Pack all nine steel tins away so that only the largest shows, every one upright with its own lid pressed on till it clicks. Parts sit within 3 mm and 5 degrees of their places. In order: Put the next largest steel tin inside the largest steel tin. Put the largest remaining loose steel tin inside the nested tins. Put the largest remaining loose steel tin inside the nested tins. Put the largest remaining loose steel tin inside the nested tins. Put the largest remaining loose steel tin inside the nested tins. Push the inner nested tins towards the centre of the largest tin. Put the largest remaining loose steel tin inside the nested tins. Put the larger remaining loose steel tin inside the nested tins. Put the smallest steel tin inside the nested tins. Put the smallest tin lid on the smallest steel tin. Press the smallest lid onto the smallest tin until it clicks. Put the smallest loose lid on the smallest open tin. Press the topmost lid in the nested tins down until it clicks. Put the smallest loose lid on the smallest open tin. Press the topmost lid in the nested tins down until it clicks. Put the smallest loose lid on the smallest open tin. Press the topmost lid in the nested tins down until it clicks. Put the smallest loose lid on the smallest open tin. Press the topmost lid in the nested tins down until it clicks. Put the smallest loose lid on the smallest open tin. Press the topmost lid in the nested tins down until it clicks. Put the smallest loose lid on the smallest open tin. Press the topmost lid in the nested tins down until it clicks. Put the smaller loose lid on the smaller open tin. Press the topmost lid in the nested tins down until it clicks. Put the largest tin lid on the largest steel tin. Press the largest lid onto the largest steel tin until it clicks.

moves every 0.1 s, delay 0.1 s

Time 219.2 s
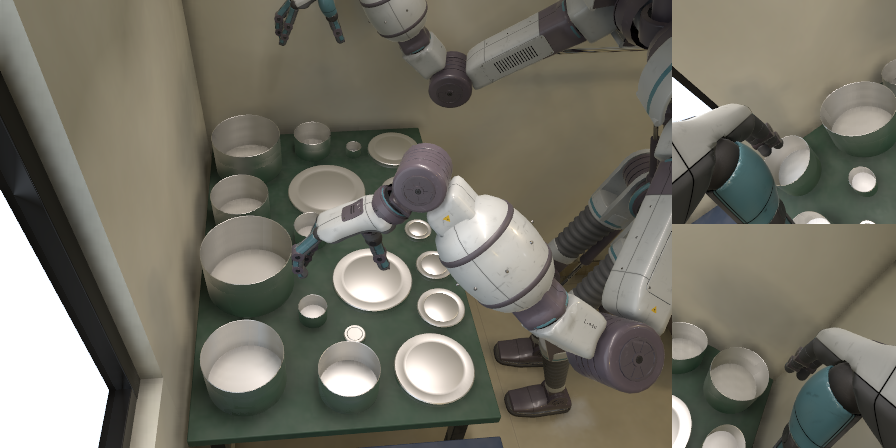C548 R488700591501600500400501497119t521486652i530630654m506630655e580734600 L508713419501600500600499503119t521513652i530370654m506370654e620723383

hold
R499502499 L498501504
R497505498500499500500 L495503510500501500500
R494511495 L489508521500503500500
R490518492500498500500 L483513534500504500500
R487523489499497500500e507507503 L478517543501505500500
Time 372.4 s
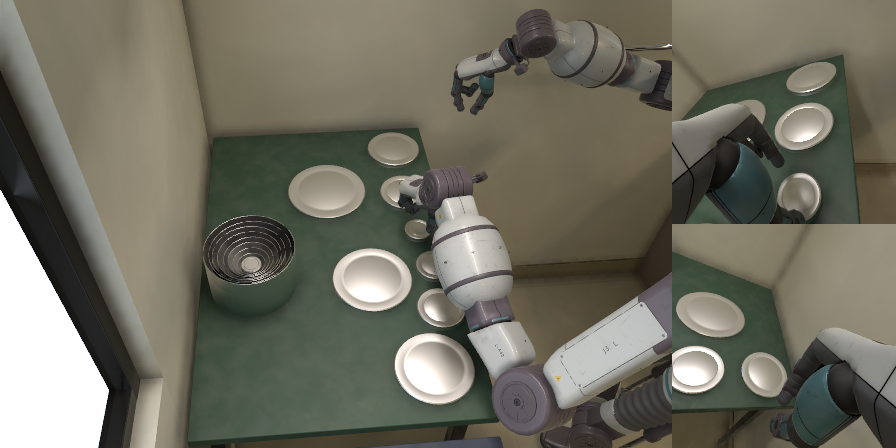C548 R589737573500600500409500541004t521541653i524575655m508554593e717726583 L555776509511599507558500418039t522483653i522402654m509446593e594755379

L498519502
L499519500
L499514500
L500509500
L501504500
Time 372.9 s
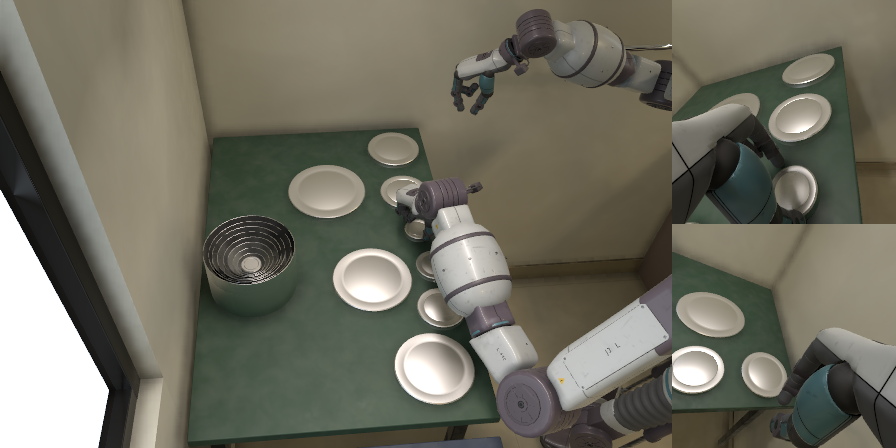C548 R589737572500600500409500541004t521541653i524575655m508554593e717726583 L554784510511599508557500418039t522483653i522402654m509446593e597756378

hold
L500501500
Li499501500
Lt500495500i500504500
Lt500493500i501506500m500500498
Lt500493500i501506500m500500497
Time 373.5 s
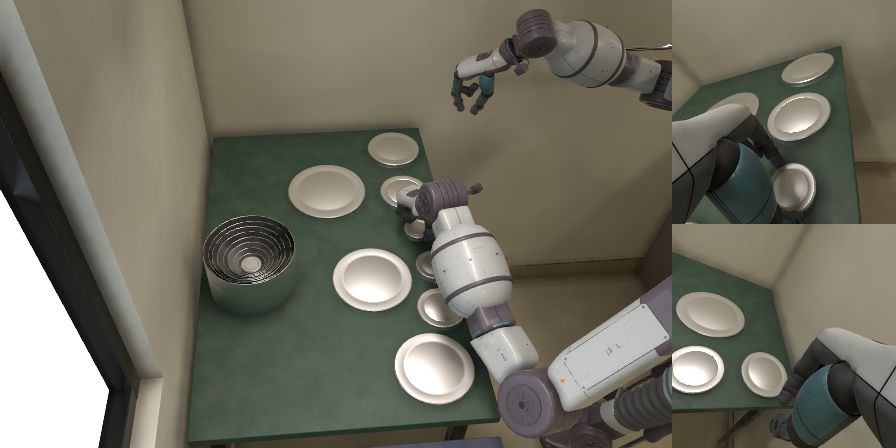C548 R589737573500600500409500541004t521541653i524575655m508554593e717726583 L554784510511599508557500418039t522483653i521401654m509446593e597757378

Lm500500497
Lm500500497
hold
L500500500
hold
L500499500
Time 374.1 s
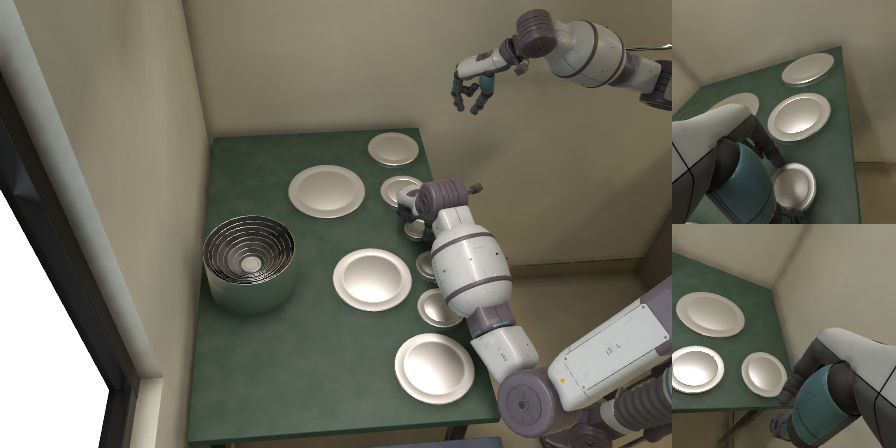C548 R589737573500600500409500541004t521541653i524575655m508554593e717726583 L554784510511599508557500418037t521481653i522402654m509446588e597757378

Lt500494500i500506500
L500499500
Lt500494499i500505499
L500500500t500494499i500506499
L500499500t500493499i500506499m500500499
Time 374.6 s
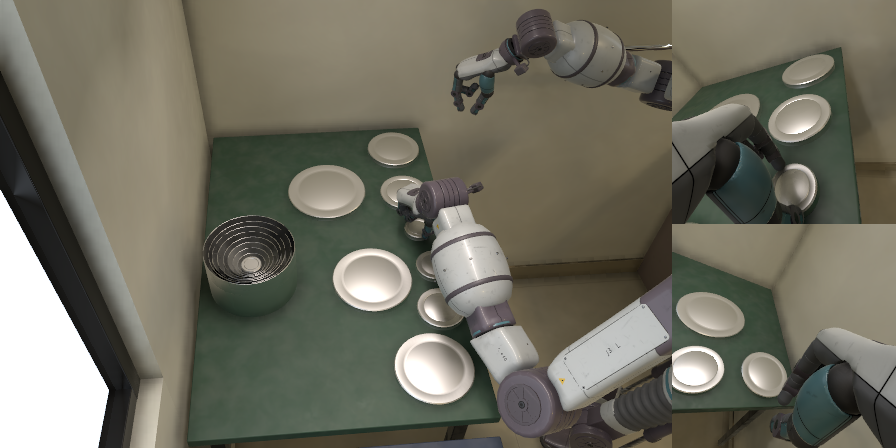C548 R589737573500600500409500541004t521541653i524575655m508554593e717726583 L555783510511599508557501418030t522476653i522407654m509446588e597756378

Li500506500
Lt500495500i500506500m500500499
Lt501494499i501506499m500500499
Lt501493499i501507499m500500498
Lt501492499i501508499
L500499500t501491498i501509498m500500498
L500495500t501490498
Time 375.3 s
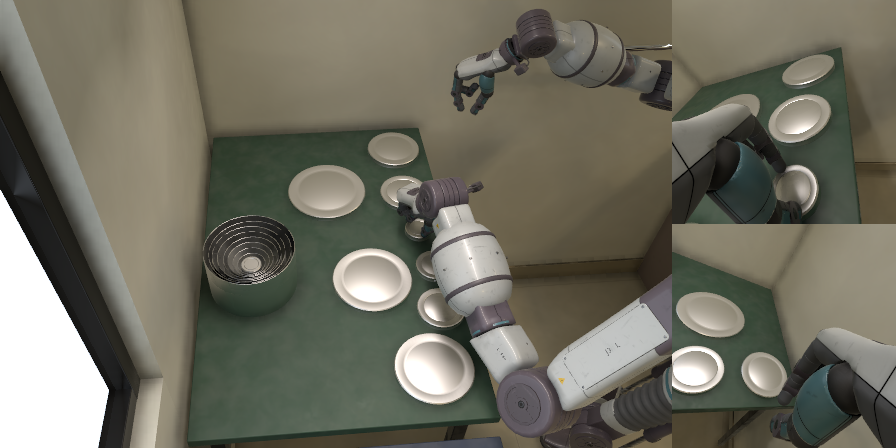C548 R589737573500600500409500541004t521541653i524575655m508554593e717726583 L555783510511599508557500418024t522472653i522411654m509446586e597756378

L498488499t501489498i502510498
L492478497500499500500t501488498i502511498m500500499
L484471493499496500500t501487498i502512498
L472468489500493500500t501486497i501513497m500499498
L462470484500490500500t501485497i501514497
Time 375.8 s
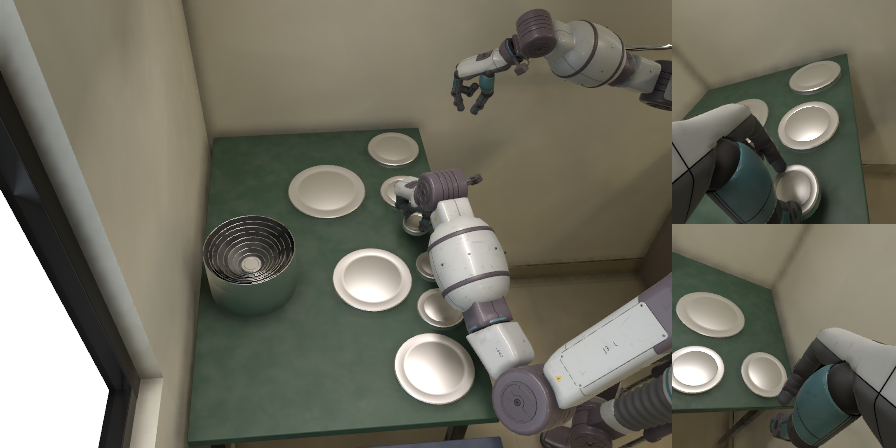C548 R589737573500600500409500541004t521541653i524575655m508554593e717726583 L551775509510599508559500419024t522472653i523411654m509446584e593754379

L454473481500489500500i502515497
L452476480500488500500t501484496i502516496m500500499
L451479479499488500500t502483496i503517496
L451480479499487500500t502482496i503518496m500500498
L450481479500487500500t502481495i503519496
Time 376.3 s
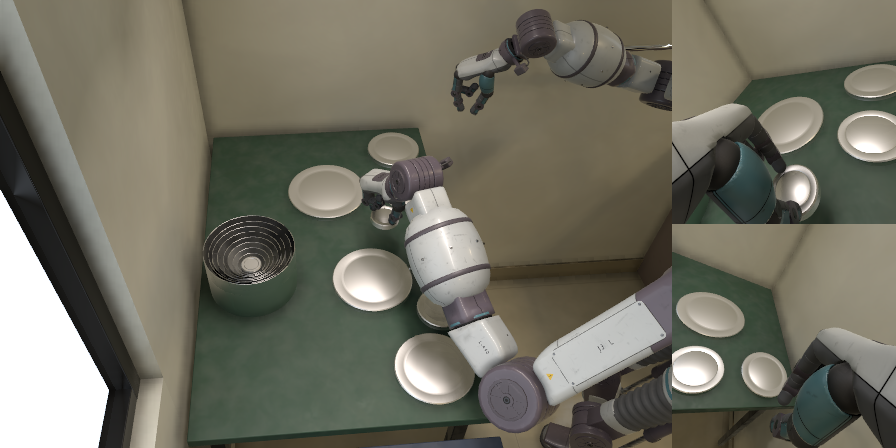C548 R589737573500600500409500541004t521541653i524575655m508554593e717726583 L529762499509599510573500432024t521472653i522411654m509445582e586749378

L451481480500487500500t502480495i503520495
L450481479500487501500t502479495i503521495m500500499
L450481480500487501500t502478494
L451482480500488501500e482483502
L451480479499488500500
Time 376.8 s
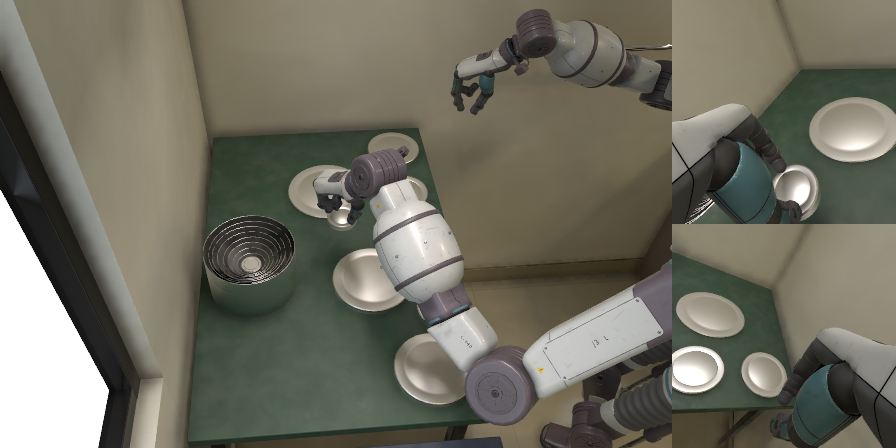C548 R589737573500600500409500541004t521541653i524575655m508554593e717726583 L504752489507599512587500451024t521472653i522411654m509445580e578742379

L450480479499487501500
L450481479500487501500
L450483480500487501500m500499499
L450484479500487501500
L450491480500487501500
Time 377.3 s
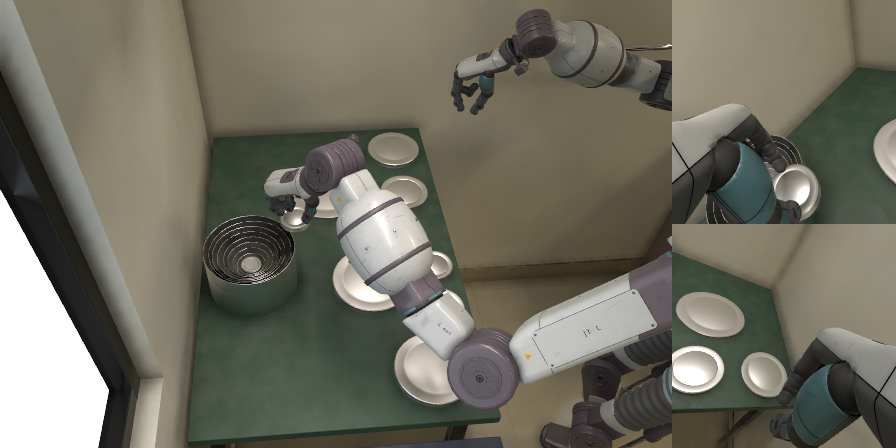C548 R589737573500600500409500541004t521541653i524575655m508554593e717726583 L478742478504599513596499471024t521471653i522410654m509444580e569733382

L452499480500488501500
L462512485499490501500
L474520490499493501500
L487522496500496501500
L495516498
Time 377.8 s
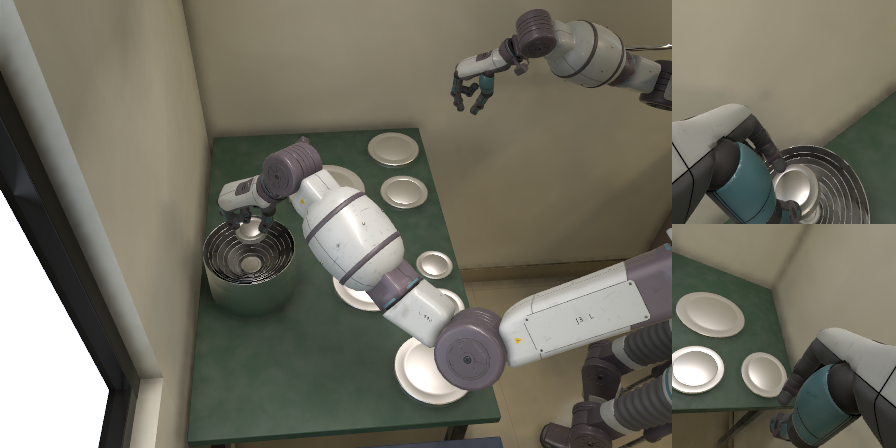C548 R589737573500600500409500541004t521541653i524575655m508554593e717726583 L457744469502599513599499489024t521471653i522410654m509444579e564726386

L500509500
L501504500
hold
hold
L500504498
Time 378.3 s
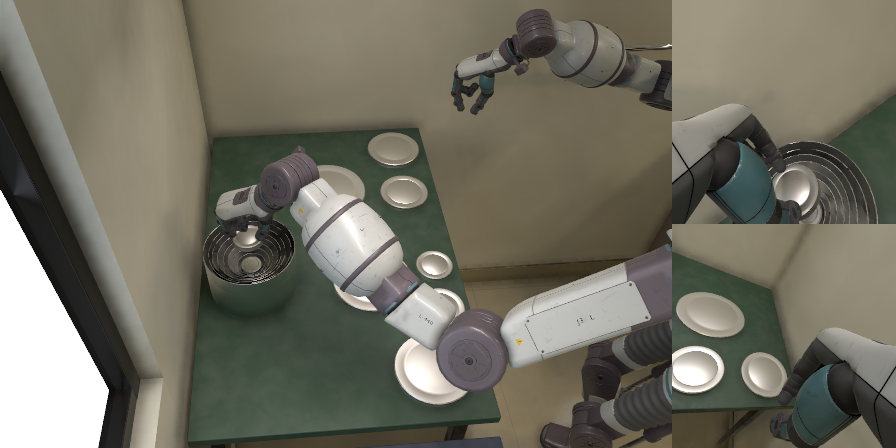C548 R589737573500600500409500541004t521541653i524575655m508554593e717726583 L456748468501599513600500491024t521471653i522410654m509444579e565728387

L500507496
L501515494
L501521495e505506493
L501526497
L500525499
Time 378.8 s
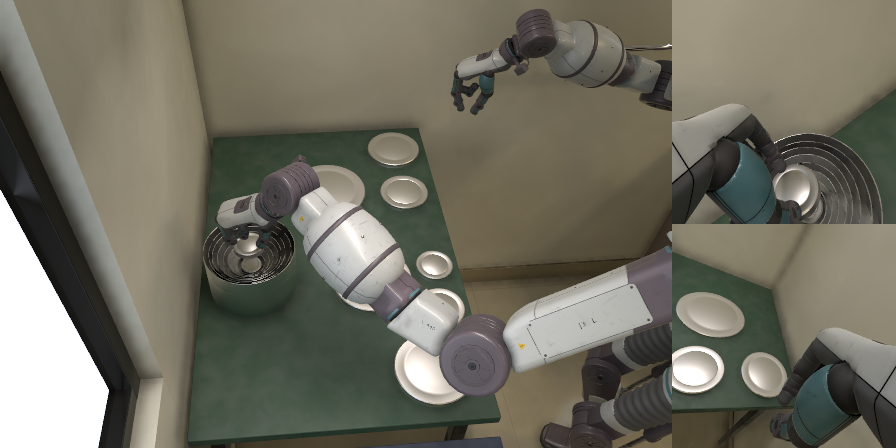C548 R589737573500600500409500541004t521541653i524575655m508554593e717726583 L456754466501599513600500491024t521471653i522410654m509444579e566730385

L500520500
L500512500
L500505500
hold
hold
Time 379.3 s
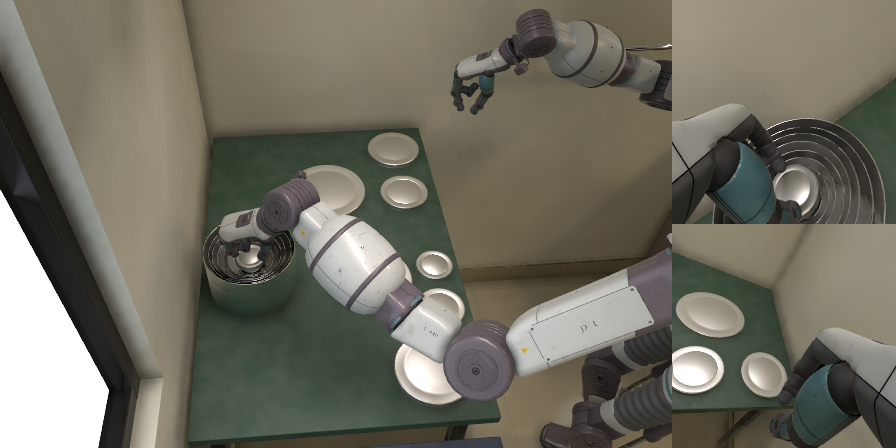C548 R589737573500600500409500541004t521541653i524575655m508554593e717726583 L456762466501599513600500491024t521471653i522410654m509444579e568732384

hold
L500501503496500500500
L501503506492500501500
L501503508490500501500
L501504505490500501500
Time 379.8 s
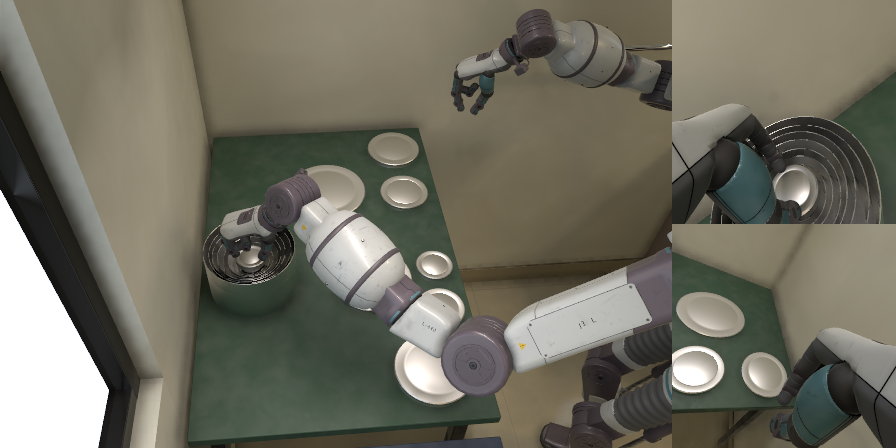C548 R589737572500600500409500541004t521541653i524575655m508554593e717726583 L456763467500600506600500491024t521471653i522410654m509444579e567731386

L500504503
L500505501497500500500
L499503499
L500501497
L500501497
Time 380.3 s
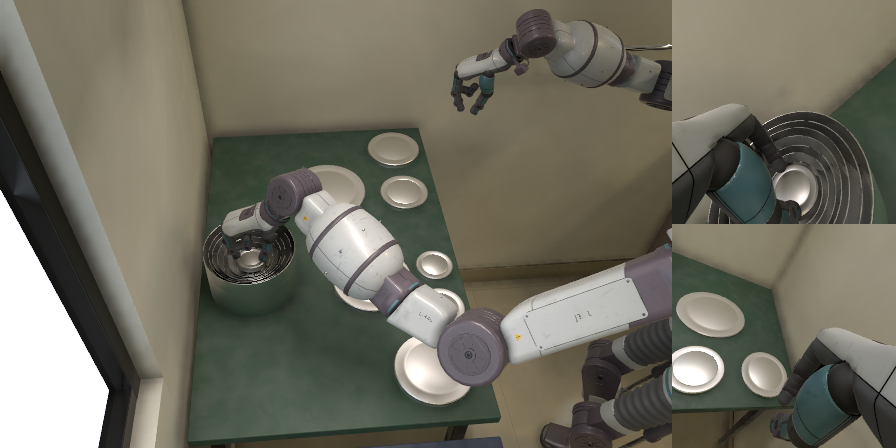C548 R589737572500600500409500541004t521541653i524575655m508554593e717726583 L456765468500600498600500491024t521471653i522410654m509444579e566730389

L500501497501500500500
L499501497506500500500
L499502495510500499500
L500504495511500499500
L500504496508500499500
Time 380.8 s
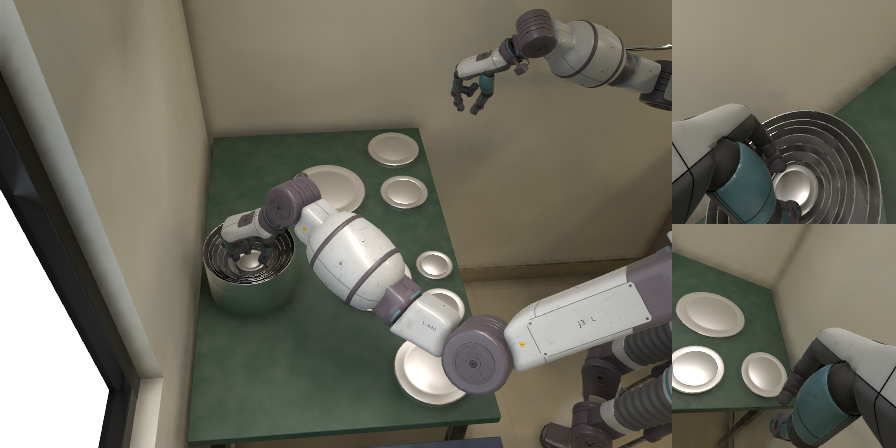C548 R589737573500600500409500541004t521541653i524575655m508554593e717726583 L456766466501600507600500491024t521471653i522410654m509444579e568732387

L500503499505500500500
L500502501
hold
L500500501
hold
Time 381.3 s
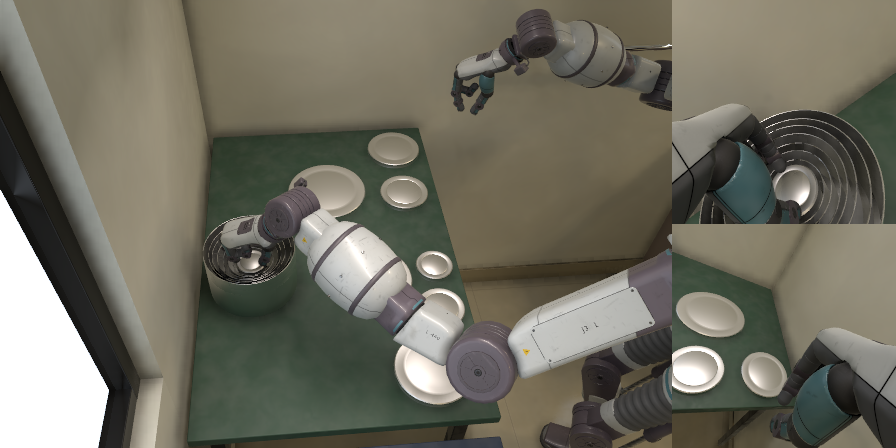C548 R589737573500600500409500541004t521541653i524575655m508554593e717726583 L456767466501599514600500491024t521471653i522410654m509444579e570734384

hold
Lt502481495i503520495m500501501
L500499500t501490498i501512498m500502506
L500498500t501499500i500503500m500499509
L500497500t500503500i500499500m500501511
L500497500m500501508
L500497500t500503500i500498500
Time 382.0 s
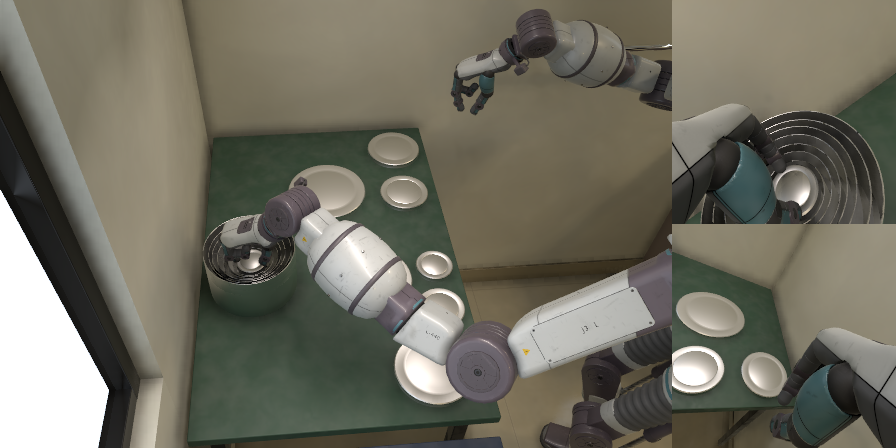C548 R589737573500600500409500541004t521541653i524575655m508554593e717726583 L456766466501599514600500491025t521472653i522411655m509445588e570734385

L500497500i500499500
L500497500
hold
hold
hold
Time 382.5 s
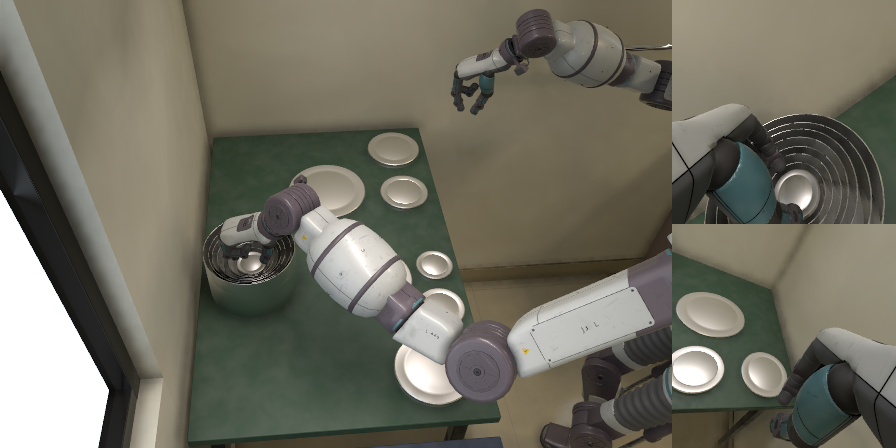C548 R589737573500600500409500541004t521541653i524575655m508554593e717726583 L456765466501599514600500491027t521475653i522409654m509446592e569733384

L500501501t500497500i500503500
L501502501t500495500i500504500
L501503501i500504500
L501503501499500499500t500496500i500504500
Lt501494499i501507499m500500499
Lt500501500i500500501m500499501
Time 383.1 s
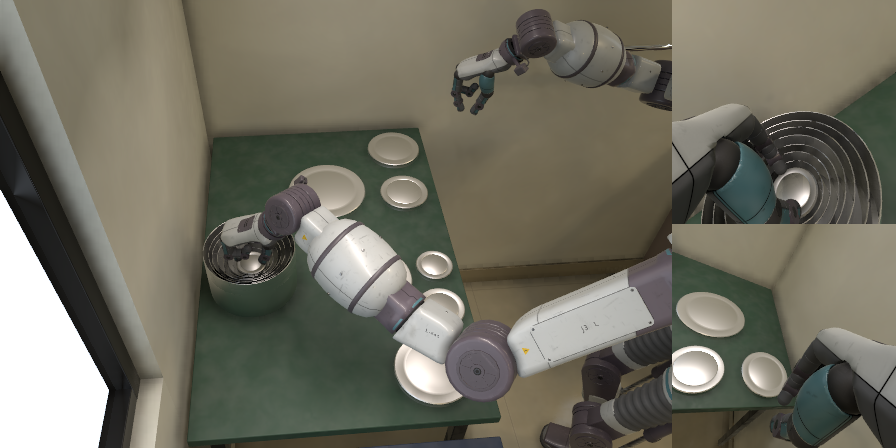C548 R589737573500600500409500541004t521541653i524575655m508554593e717726583 L456766467502599513600500491019t521469653i522414655m509446592e569734385

Lt500499500i500502500m500499501
Lt501488498i502513497m500500498
Lt500500501i500500499m499500500
L500504500i499495501m500500501
L500509500
